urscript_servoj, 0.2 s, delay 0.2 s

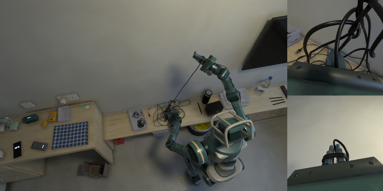R joints 132 -7 -33 41 42 -56 -60, 507 47 1043, 84 49 23, -11 -25 96, 9. L joints 36 20 -64 73 -36 -51 93, 638 143 131, 95 11 -30, 12 -99 0, 7. Torso joints 217. Base. Camera -151 631 1998, 48 -15 -86, -40 -91 -7
servoj([2.3077, -0.1164, -0.5799, 0.7110, 0.7254, -0.9838, -1.0404]) # right
rq_move(235) # right
servoj([0.6245, 0.3510, -1.1190, 1.2660, -0.6282, -0.8904, 1.6186]) # left
rq_move(238) # left
set_torso([0.217])
set_base([0.000, 0.000, 0.0000])

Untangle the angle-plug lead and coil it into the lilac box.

servoj([2.3189, -0.1172, -0.5794, 0.6963, 0.7390, -0.9891, -1.0581]) # right
rq_move(255) # right
servoj([0.6180, 0.3354, -1.1248, 1.2171, -0.6524, -0.8699, 1.6518]) # left
rq_move(255) # left
set_torso([0.227])
